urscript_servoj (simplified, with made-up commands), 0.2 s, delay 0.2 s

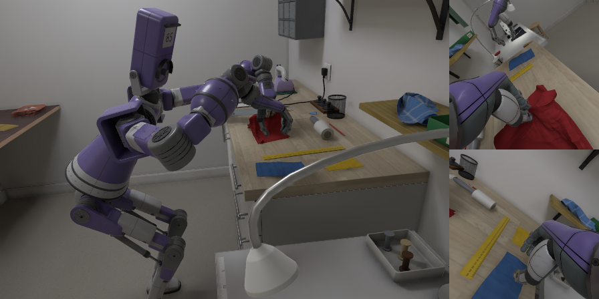R joints 137 64 -72 113 73 -84 48, 557 -247 1004, 11 0 -99, 99 2 11, 38, tips 15 21 124, 21 74 125, 4 74 125, -12 75 122. L joints 121 29 -56 75 102 -91 -39, 583 70 959, 0 0 -100, -6 100 0, 0, tips 16 -35 125, 22 -49 125, 7 -49 126, -12 -47 122. Torso joints 263. Base. Camera 367 -1184 1368, 2 91 -40, 100 -6 -8
right: servoj([2.3873, 1.1106, -1.2649, 1.9784, 1.2711, -1.4617, 0.8294])
right: rq_move(153)
right: set_thumb([0.015, 0.021, 0.124])
right: set_index([0.021, 0.074, 0.125])
right: set_middle([0.004, 0.074, 0.125])
right: set_ring([-0.012, 0.075, 0.122])
left: servoj([2.1182, 0.5047, -0.9843, 1.3052, 1.7764, -1.5808, -0.6786])
left: rq_move(255)
left: set_thumb([0.016, -0.035, 0.125])
left: set_index([0.022, -0.049, 0.125])
left: set_middle([0.007, -0.049, 0.126])
left: set_ring([-0.012, -0.047, 0.122])
set_torso([0.263])
set_base([0.000, 0.000, 0.0000])

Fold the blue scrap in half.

right: rq_move(148)
right: set_thumb([0.015, 0.019, 0.124])
right: set_index([0.020, 0.074, 0.125])
left: servoj([2.1712, 0.6272, -0.9052, 1.3833, 1.8553, -1.7010, -0.6370])
left: set_thumb([0.020, -0.073, 0.107])
left: set_index([0.018, -0.028, 0.115])
left: set_middle([0.005, -0.038, 0.120])
set_base([0.000, 0.000, 0.0003])
